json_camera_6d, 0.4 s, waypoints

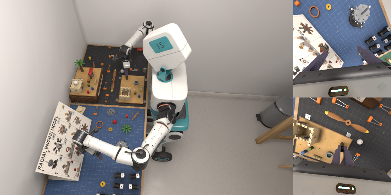R -166 -198 1553, -6 53 85, -21 -84 50, 12. L -329 327 1130, -4 52 85, 86 45 -23, 128. Base. Camera 1314, 4 -52 -85
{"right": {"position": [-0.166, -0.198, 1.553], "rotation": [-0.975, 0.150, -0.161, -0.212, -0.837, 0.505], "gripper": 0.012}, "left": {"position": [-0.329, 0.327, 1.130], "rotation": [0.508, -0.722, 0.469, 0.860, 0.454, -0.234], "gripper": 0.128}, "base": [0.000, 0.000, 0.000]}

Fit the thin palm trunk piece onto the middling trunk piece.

{"right": {"position": [-0.165, -0.199, 1.552], "rotation": [-0.976, 0.155, -0.154, -0.212, -0.836, 0.506], "gripper": 0.023}, "left": {"position": [-0.329, 0.327, 1.130], "rotation": [0.508, -0.722, 0.470, 0.860, 0.454, -0.233], "gripper": 0.128}, "base": [0.000, 0.000, 0.000]}
